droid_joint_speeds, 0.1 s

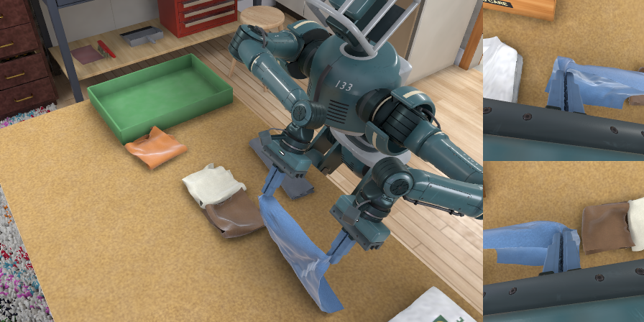R joints 117 -17 -96 75 -91 82 87, 435 187 204, 49 4 -87, 10 -99 1, 2. L joints 130 89 -106 116 -92 85 26, 428 421 218, 49 -1 -87, -1 -100 1, 2. Torso joints 279. Base. Camera 871 787 999, -37 -62 -69, -86 51 1

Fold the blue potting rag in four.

[-0.22, -0.01, -0.14, -0.39, -0.08, -0.19, -0.42, 0.96, -0.28, -0.31, -0.11, -0.38, -0.08, -0.43, -0.06, 0.96, 0.000, 0.000, 0.000, 0.00]
